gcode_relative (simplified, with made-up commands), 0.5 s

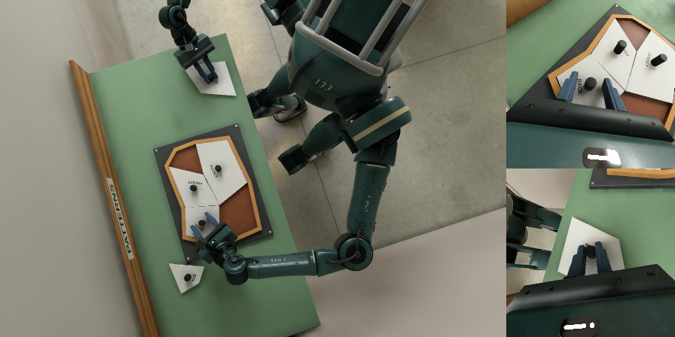R 328 -186 24, -9 74 -67, 99 12 0, 18. L 575 192 33, 16 -74 -65, -98 -22 0, 46. Base. Camera 438 234 1154, -7 -9 -99, -86 51 1

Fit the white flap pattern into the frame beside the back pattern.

T1 G91 G1 X2.9 Y9.1 Z26.2 A0.0 B0.0 C-1.2 S0.2
T2 G91 G1 X1.2 Y4.3 Z25.9 A0.0 B0.0 C1.5 S45.5
